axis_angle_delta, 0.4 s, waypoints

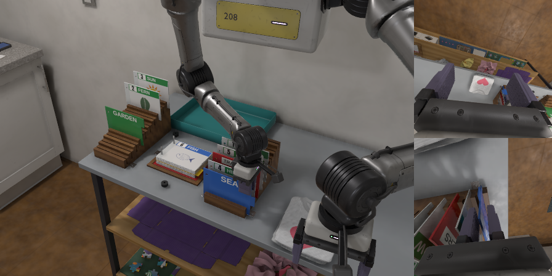R 131 21 123, 0 0 -100, 99 -13 0, 18. L 536 289 387, 0 0 -100, 0 -100 0, 94. Base. Camera 1016 275 943, -75 -33 -57, -40 92 0

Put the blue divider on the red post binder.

right position: 0.0 0.0 0.0; gripper: 0.0
left position: 0.0 0.0 0.0
base: 0.0 0.0 0.0
